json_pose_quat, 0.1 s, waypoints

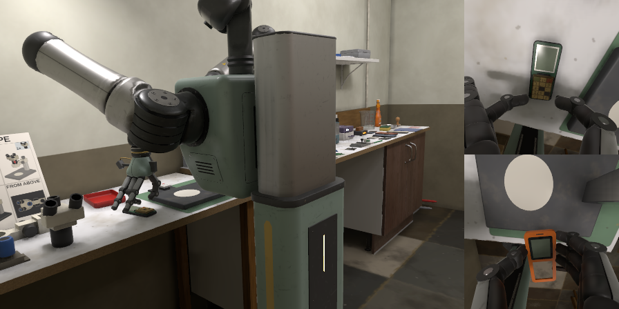R 330 -131 88, -1 -1 -100, 22 -97 1, 43, tips 0 -31 145, 23 30 147, 0 29 147, -23 29 147. L 404 90 40, 0 2 -100, 29 -96 -2, 38, tips 0 29 129, 23 -102 130, 0 -27 130, -23 -102 129. Base. Camera -578 661 372, 70 -69 -17, -70 -71 -4
{"right": {"position": [0.330, -0.131, 0.088], "rotation": [0.004, 0.994, 0.113, -0.004], "gripper": 0.043, "thumb": [0.000, -0.031, 0.145], "index": [0.023, 0.030, 0.147], "middle": [0.000, 0.029, 0.147], "ring": [-0.023, 0.029, 0.147]}, "left": {"position": [0.404, 0.090, 0.040], "rotation": [0.008, -0.989, -0.147, 0.000], "gripper": 0.038, "thumb": [0.000, 0.029, 0.129], "index": [0.023, -0.102, 0.130], "middle": [0.000, -0.027, 0.130], "ring": [-0.023, -0.102, 0.129]}, "base": [0.000, 0.000, 0.000]}

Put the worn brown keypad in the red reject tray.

{"right": {"position": [0.331, -0.131, 0.088], "gripper": 0.027, "thumb": [0.000, -0.016, 0.141], "index": [0.023, 0.022, 0.145], "middle": [0.000, 0.018, 0.144], "ring": [-0.023, 0.020, 0.145]}, "left": {"position": [0.405, 0.091, 0.039], "rotation": [0.006, -0.992, -0.124, -0.004], "thumb": [0.000, 0.028, 0.129], "index": [0.023, -0.102, 0.129]}, "base": [0.000, -0.001, 0.000]}
